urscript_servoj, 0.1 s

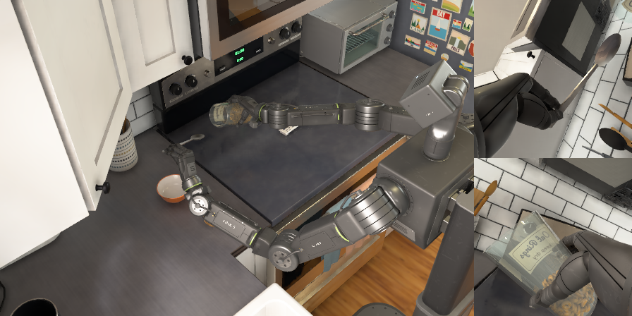R joints 75 -2 -76 51 -2 -46 96, 759 85 177, 62 28 -73, 78 -18 60, 76, tips 13 -6 104, 17 83 105, 3 82 107, -10 82 104, -23 89 85. L joints 32 20 11 69 -34 34 24, 701 386 230, 99 15 6, -1 46 -89, 0, tips 13 -34 104, 17 -45 106, 3 -43 104, -11 -40 102, -23 -40 92. Torso joints 785. Camera -360 982 1293, 57 -46 -68, -66 -75 -4
servoj([1.3019, -0.0392, -1.3344, 0.8908, -0.0381, -0.8062, 1.6814]) # right
rq_move(15) # right
set_thumb([0.013, -0.006, 0.104]) # right
set_index([0.017, 0.083, 0.105]) # right
set_middle([0.003, 0.082, 0.107]) # right
set_ring([-0.010, 0.082, 0.104]) # right
set_little([-0.023, 0.089, 0.085]) # right
servoj([0.5598, 0.3508, 0.1960, 1.1957, -0.6007, 0.5920, 0.4141]) # left
rq_move(255) # left
set_thumb([0.013, -0.034, 0.104]) # left
set_index([0.017, -0.045, 0.106]) # left
set_middle([0.003, -0.043, 0.104]) # left
set_ring([-0.011, -0.040, 0.102]) # left
set_little([-0.023, -0.040, 0.092]) # left
set_torso([0.785])

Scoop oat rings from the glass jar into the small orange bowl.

servoj([1.3862, -0.1309, -1.4753, 0.7935, 0.0140, -0.8664, 1.5790]) # right
rq_move(63) # right
set_thumb([0.012, 0.039, 0.102]) # right
set_index([0.017, 0.063, 0.107]) # right
set_middle([0.004, 0.053, 0.102]) # right
set_ring([-0.010, 0.079, 0.104]) # right
servoj([0.5590, 0.3509, 0.1958, 1.1983, -0.6001, 0.5905, 0.4160]) # left
set_thumb([0.013, -0.058, 0.091]) # left
set_index([0.015, -0.023, 0.096]) # left
set_middle([0.004, -0.038, 0.102]) # left
set_ring([-0.009, -0.035, 0.100]) # left
